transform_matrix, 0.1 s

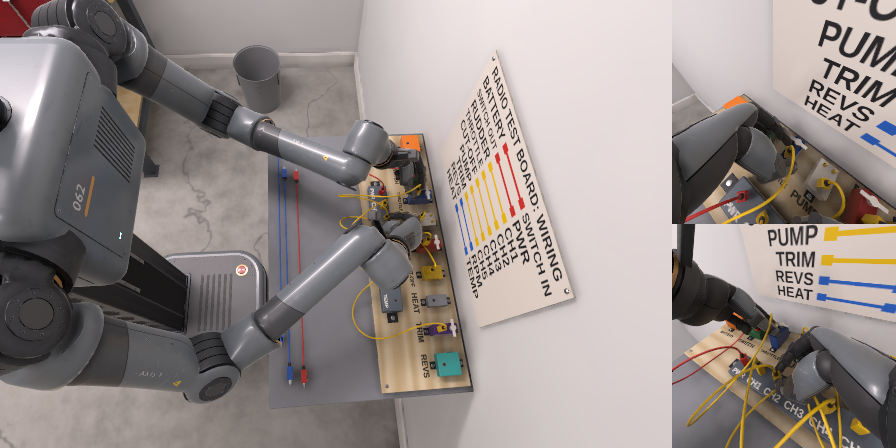R 605 31 53, -25 58 -77, 96 26 -12, 0, tips 16 36 122, 25 59 124, 6 43 73, -13 40 66. L 676 107 68, 36 -50 -79, -53 -80 27, 10, tips 17 -28 124, 25 -65 125, 6 -44 75, -13 -40 67. Base. Camera 418 -299 850, 7 38 -92, 100 -7 5
right matrix: -0.128 0.959 -0.252 0.605 0.771 0.256 0.583 0.031 0.623 -0.120 -0.773 0.053; gripper: 0.000; thumb: 0.016 0.036 0.122; index: 0.025 0.059 0.124; middle: 0.006 0.043 0.073; ring: -0.013 0.040 0.066
left matrix: 0.766 -0.530 0.364 0.676 -0.319 -0.805 -0.501 0.107 0.558 0.268 -0.785 0.068; gripper: 0.010; thumb: 0.017 -0.028 0.124; index: 0.025 -0.065 0.125; middle: 0.006 -0.044 0.075; ring: -0.013 -0.040 0.067
base: 0.000 0.000 0.000

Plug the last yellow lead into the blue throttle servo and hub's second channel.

right matrix: -0.125 0.959 -0.252 0.605 0.772 0.254 0.583 0.031 0.623 -0.122 -0.773 0.054; thumb: 0.019 0.059 0.114; index: 0.023 0.036 0.113; middle: 0.006 0.044 0.070; ring: -0.013 0.040 0.063
left matrix: 0.766 -0.530 0.363 0.676 -0.319 -0.804 -0.501 0.107 0.558 0.268 -0.785 0.068; ring: -0.014 -0.041 0.066
